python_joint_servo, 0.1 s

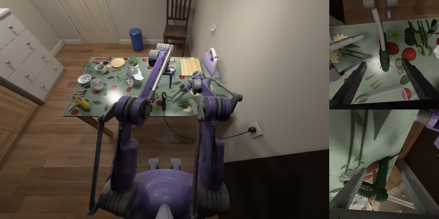R joints 5 52 114 46 111 -77, 510 -66 818, -39 70 -59, -84 -1 54, 80. L joints -15 46 85 2 96 16, 553 8 918, -26 0 -97, -1 100 0, 80. Torso joints 267. Camera 25 0 1526, 49 0 -87, 0 -100 0
right.servo_j([0.086, 0.910, 1.991, 0.807, 1.937, -1.339])
right.gripper.move(0.080)
left.servo_j([-0.258, 0.799, 1.475, 0.028, 1.676, 0.274])
left.gripper.move(0.080)
torso.move(0.267)

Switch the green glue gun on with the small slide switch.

right.servo_j([0.087, 0.911, 1.990, 0.807, 1.938, -1.340])
right.gripper.move(0.040)
left.gripper.move(0.054)
